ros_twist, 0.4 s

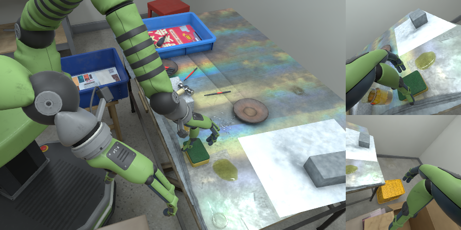R 675 -129 987, 0 0 -100, 100 0 0, 118, tips 15 -28 141, 23 110 144, 6 110 144. L 694 197 763, -1 0 -100, -71 -70 0, 78, tips 15 5 144, 23 -87 144, 6 -88 144. Camera 837 -318 1462, -28 63 -72, 91 42 0

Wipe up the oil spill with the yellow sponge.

right_twist: {linear: {x: 0.000, y: 0.000, z: 0.000}, angular: {x: 0.00, y: 0.00, z: 0.00}}
right_gripper: {position: 0.118}
right_thumb: {thumb_x: 0.000, thumb_y: 0.000, thumb_z: 0.000}
right_index: {index_x: 0.000, index_y: 0.000, index_z: 0.000}
right_middle: {middle_x: 0.000, middle_y: 0.000, middle_z: 0.000}
left_twist: {linear: {x: -0.001, y: 0.001, z: -0.069}, angular: {x: 0.00, y: 0.00, z: 0.00}}
left_gripper: {position: 0.070}
left_thumb: {thumb_x: 0.000, thumb_y: -0.002, thumb_z: -0.001}
left_index: {index_x: 0.000, index_y: 0.005, index_z: 0.000}
left_middle: {middle_x: 0.000, middle_y: 0.005, middle_z: 0.000}
